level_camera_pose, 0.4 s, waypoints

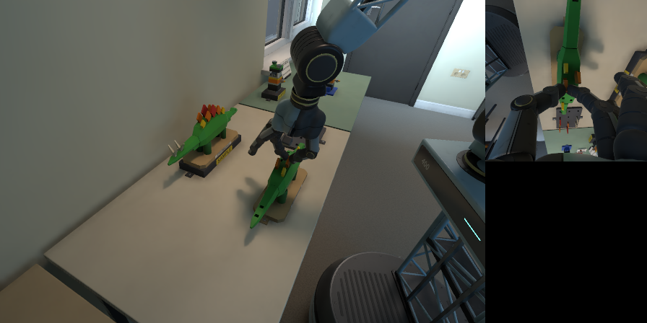R 136 403 551, -1 98 21, -89 -11 45, 0, tips 0 -12 174, 30 95 176, 0 9 177, -30 95 176. Base. Camera 569, 2 61 79, 100 -2 0
R534601388499598521411489545000t500500500i500500500m500500500r500500500 B500500500

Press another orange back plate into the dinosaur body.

R534604388499598521411489545000t500535478m500447456
